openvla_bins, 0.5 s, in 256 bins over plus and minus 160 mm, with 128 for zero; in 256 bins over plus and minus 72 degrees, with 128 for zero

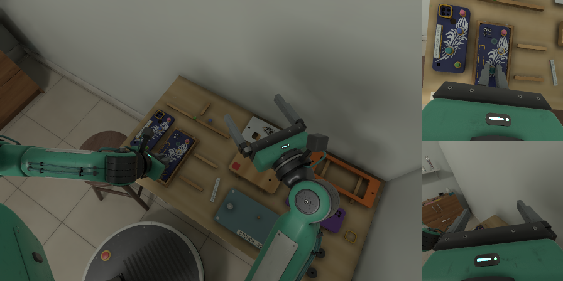R 92 -63 526, -42 -80 43, 91 -37 19, 110. L -152 59 807, 31 -4 95, 81 53 -24, 14. Base. Camera 804, -1 -40 -91

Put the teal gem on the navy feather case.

128 128 128 128 128 128 255 129 130 133 128 128 128 23 128 128 128
